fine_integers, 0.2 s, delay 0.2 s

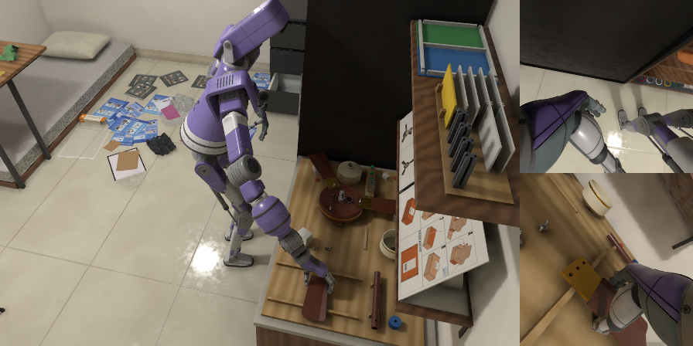R 330 -727 815, -6 -27 -96, 98 -20 0, 65, tips 16 19 126, 21 100 124, 4 98 125, -12 99 121. L 122 312 681, -59 -53 -61, -65 -12 75, 96, tips 15 12 123, 21 -106 124, 4 -106 125, -13 -107 122. Base. Camera 124 -1504 2181, 1 71 -71, 100 -2 -1
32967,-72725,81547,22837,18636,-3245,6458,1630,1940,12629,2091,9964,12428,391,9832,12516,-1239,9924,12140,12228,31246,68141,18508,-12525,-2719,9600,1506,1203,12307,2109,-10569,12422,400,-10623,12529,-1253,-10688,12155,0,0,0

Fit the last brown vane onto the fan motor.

33119,-72545,82752,22834,18636,-3234,4953,1504,3199,12411,2091,9552,12514,391,9432,12516,-1239,9524,12140,12226,31247,68138,18509,-12525,-2719,9600,1505,1200,12308,2109,-10567,12423,400,-10621,12529,-1253,-10689,12155,2,-13,0
